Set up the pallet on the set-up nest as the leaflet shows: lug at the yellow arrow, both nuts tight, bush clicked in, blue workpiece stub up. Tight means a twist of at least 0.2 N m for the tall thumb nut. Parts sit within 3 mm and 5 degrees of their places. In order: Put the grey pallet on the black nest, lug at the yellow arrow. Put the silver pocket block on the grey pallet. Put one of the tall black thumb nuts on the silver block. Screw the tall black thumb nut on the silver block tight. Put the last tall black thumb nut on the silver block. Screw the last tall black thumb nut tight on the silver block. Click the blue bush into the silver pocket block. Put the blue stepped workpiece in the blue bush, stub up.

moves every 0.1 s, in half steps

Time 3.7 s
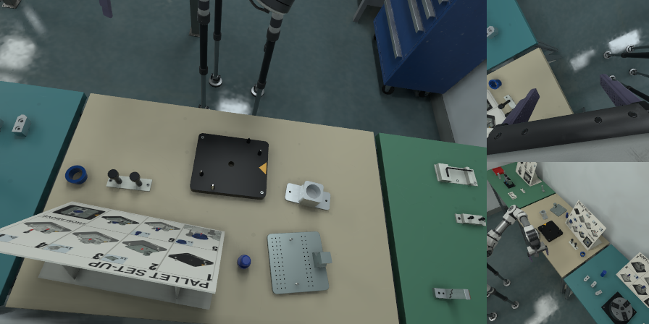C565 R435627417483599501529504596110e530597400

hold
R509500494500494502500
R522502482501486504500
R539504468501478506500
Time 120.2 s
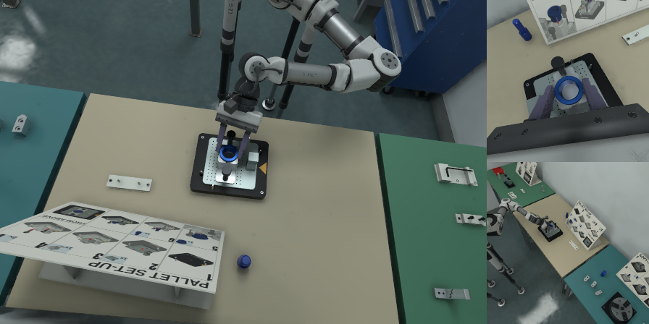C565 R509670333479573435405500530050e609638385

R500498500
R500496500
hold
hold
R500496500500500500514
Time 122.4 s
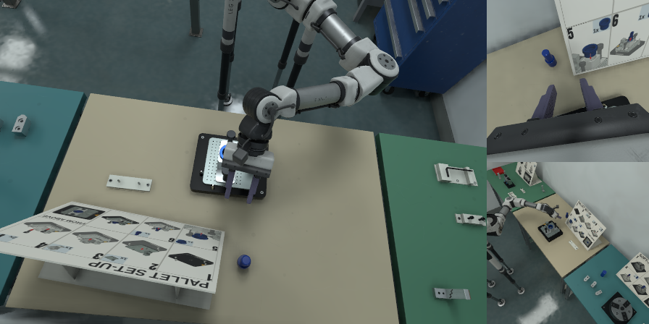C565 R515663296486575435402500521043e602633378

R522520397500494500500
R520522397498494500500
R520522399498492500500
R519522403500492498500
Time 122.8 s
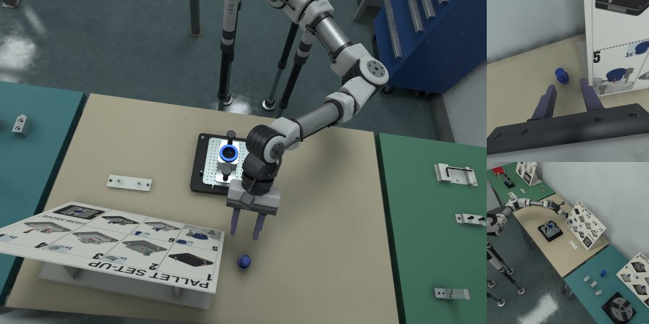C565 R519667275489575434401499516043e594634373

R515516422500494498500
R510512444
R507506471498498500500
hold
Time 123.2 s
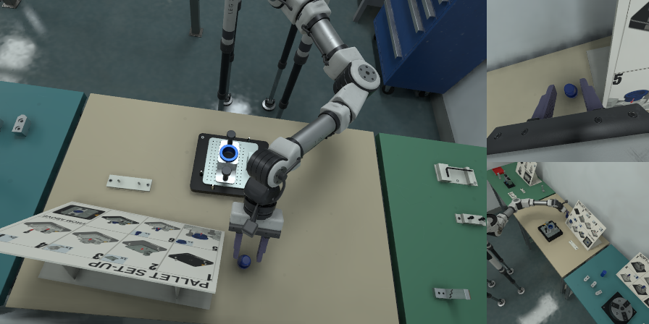C565 R520669265491575434401500513043e588634369

hold
R500500500
hold
R500510498
R500524498
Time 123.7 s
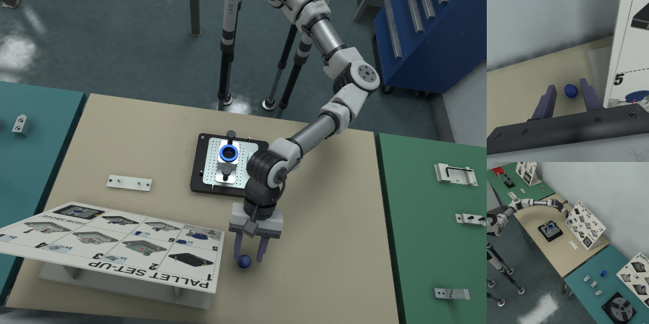C565 R521669265491575434401500513043e588634369

R502538496498500502500
R502540496
R502538496
R500534496
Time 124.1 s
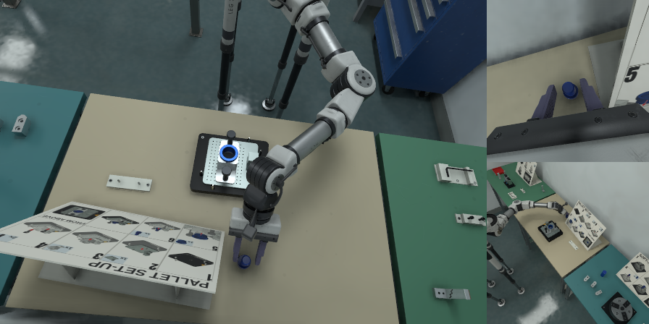C565 R521678264490574433401499513043e588638369

R500526498
R500512498
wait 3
R500500500500500500460
R500500500500500500460
R500500500500500500460
hold
hold
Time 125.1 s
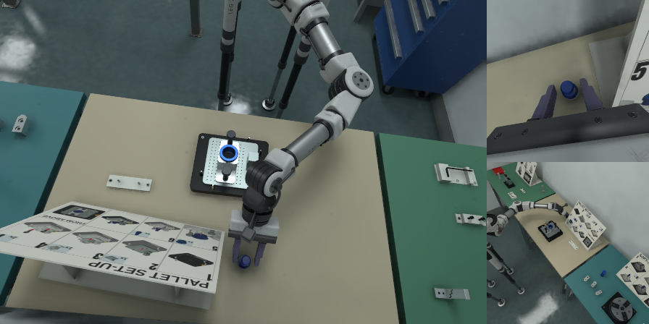C565 R521680264490574433401499513043e587640369

hold
hold
R500500500500500500466
hold
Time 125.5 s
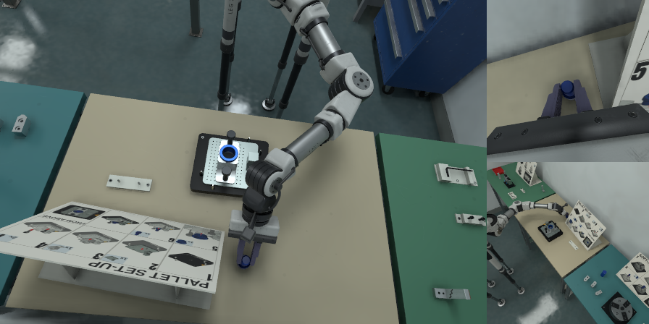C565 R521680264490574433401499513022e587640369

hold
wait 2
R499474508e506480499
R496448521
R491426547500504500500
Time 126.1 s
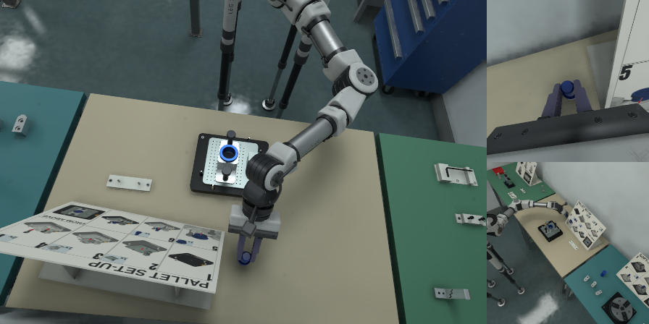C565 R520673267490574433401499513022e589637370

R487428574502506500500
R483432593502508500500
R480440601500508500500
R478448607500508500500
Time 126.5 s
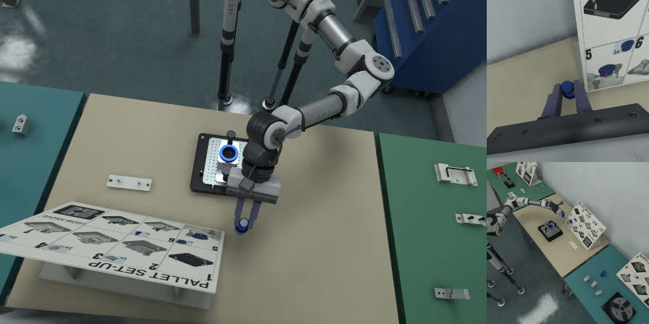C565 R517662283487574434402499518022e597631374

R479452609502508500500
R479454611502508500500
R479458611502508500500
R479462613500508500500
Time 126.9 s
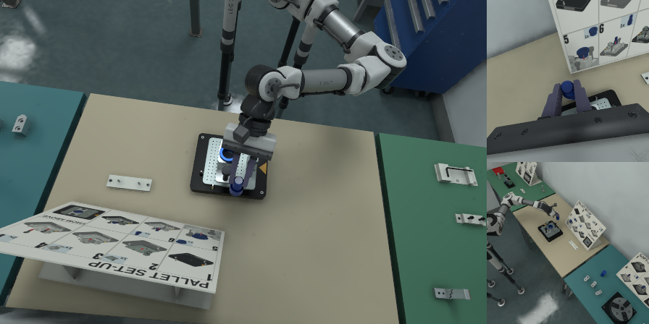C565 R513651308483574435403500524022e604627379

R479468613500508500500
R479482615502508500500
R479500609502508498500
R485524576
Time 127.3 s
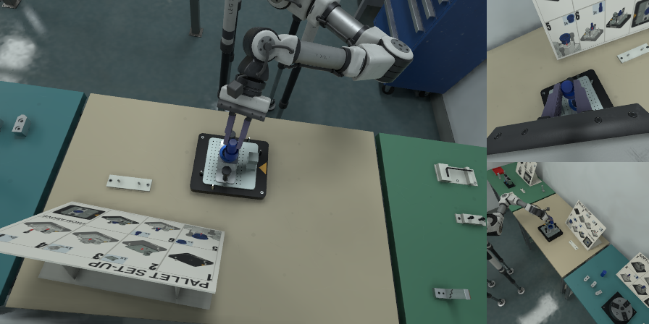C565 R509649331481574435404501529022e607625382

R491540541
R496534515502502502500
hold
hold
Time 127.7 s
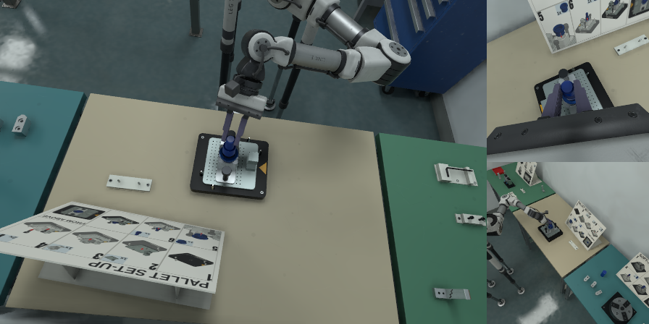C565 R508654334480574436405500530022e608628383

hold
hold
R502504500498500500500
R502508500
R500510500
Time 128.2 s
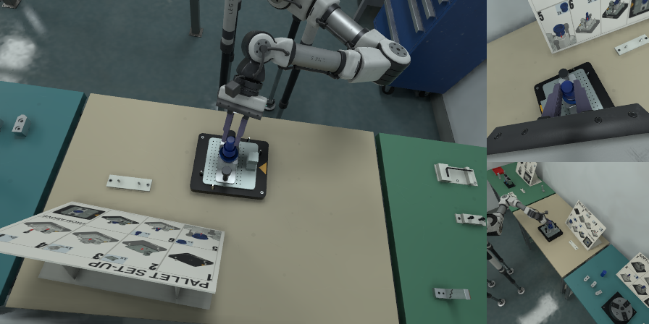C565 R509655333479574436405500530022e608628384

R500512500
R500518500
R500526500
R500530500
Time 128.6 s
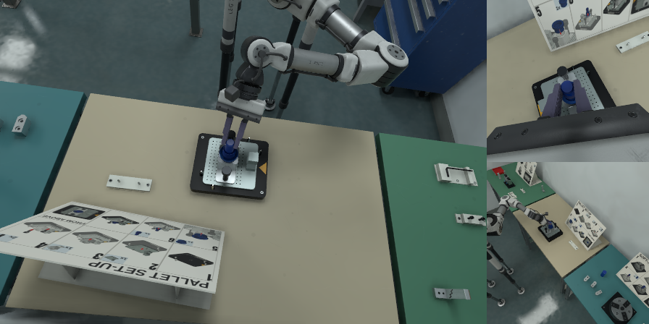C565 R509659333480574436405500530022e609630384

R500530500
R500530502
R500530500
R500522500
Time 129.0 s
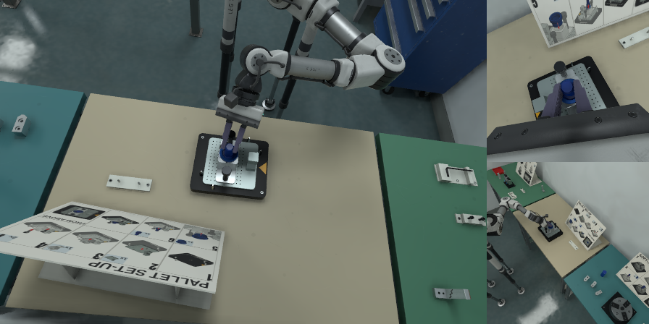C565 R509665333479574436405500530022e609634385

R500514500
R500508500
R500508500e500496500
hold
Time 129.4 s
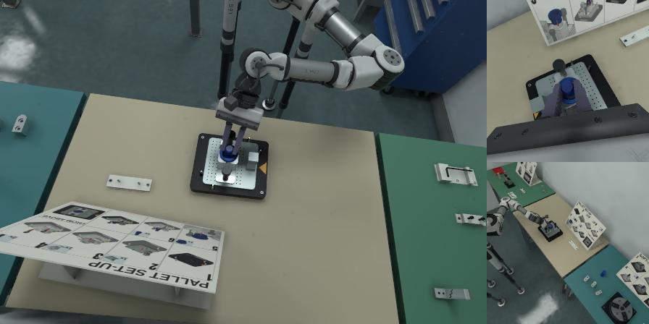C565 R509667333479574436405500530022e609635385

hold
hold
R500502500500500498515
hold
hold
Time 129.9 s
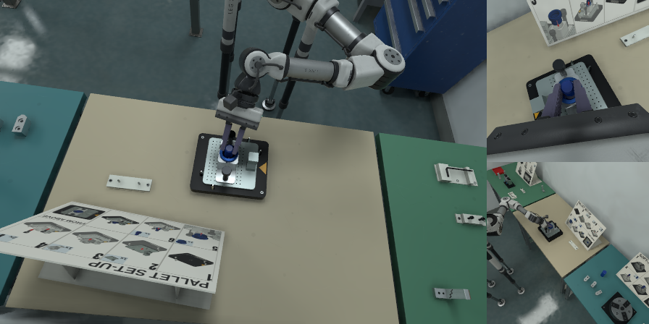C565 R508667334480573435405501530022e609634385

hold
hold
R500500500
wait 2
R502478504
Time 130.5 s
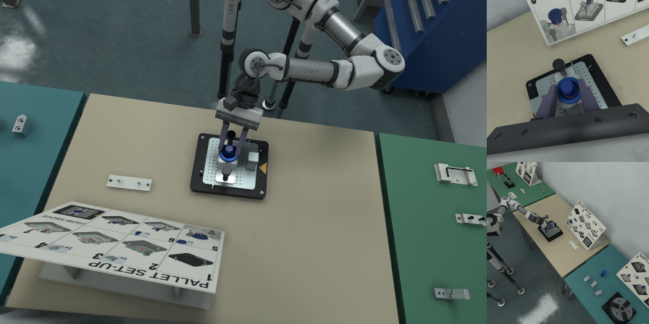C565 R509667333480574435405501530037e609634385

R503452508500500502540
R506426517500500502540
R507410527500500500540
R508402533500500500540
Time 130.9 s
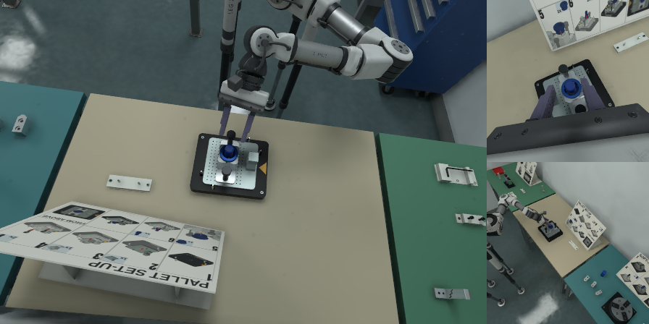C565 R510654337479573435405500530046e610628385

R510406533500500500540
R509426529500500500529
R507446521
R501472510
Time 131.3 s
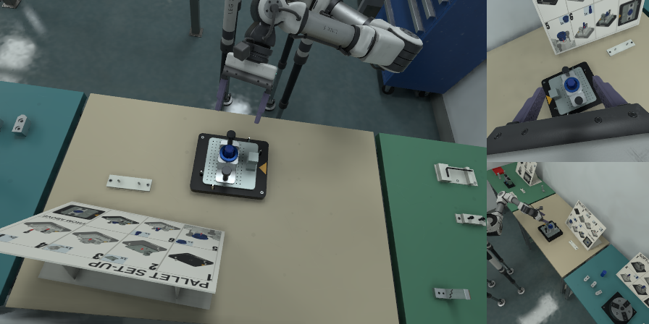C565 R512638343480573435405500530090e611619386

R500490502
hold
hold
hold
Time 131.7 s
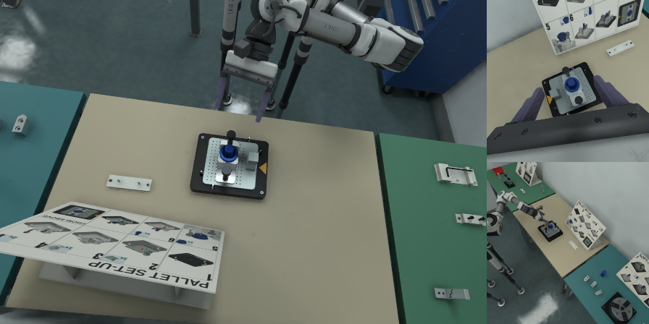C565 R512637343480573435405500530090e610618386

hold
hold
hold
hold
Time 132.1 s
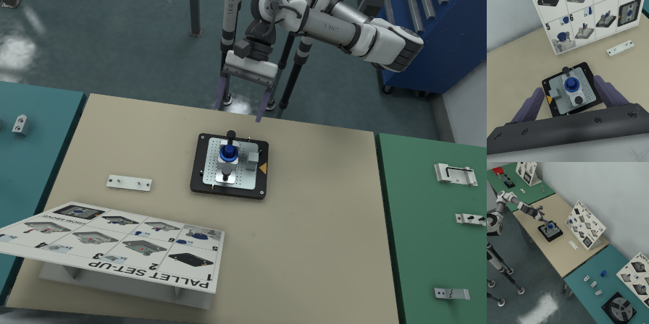C565 R512638343480573435405500530090e610618386

done
